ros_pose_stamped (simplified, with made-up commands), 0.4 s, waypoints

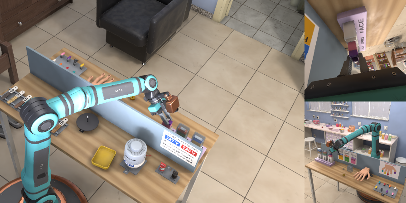R 625 -366 144, -1 -68 -73, 100 -1 0, 21. Base. Camera -483 -758 1583, 61 27 -75, 53 -84 13
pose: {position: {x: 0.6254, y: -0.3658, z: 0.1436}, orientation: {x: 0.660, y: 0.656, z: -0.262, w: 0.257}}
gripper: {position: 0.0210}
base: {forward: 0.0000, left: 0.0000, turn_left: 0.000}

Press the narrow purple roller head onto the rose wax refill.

pose: {position: {x: 0.6247, y: -0.3655, z: 0.1424}, orientation: {x: 0.660, y: 0.656, z: -0.262, w: 0.257}}
gripper: {position: 0.0360}
base: {forward: 0.0000, left: 0.0001, turn_left: 0.000}
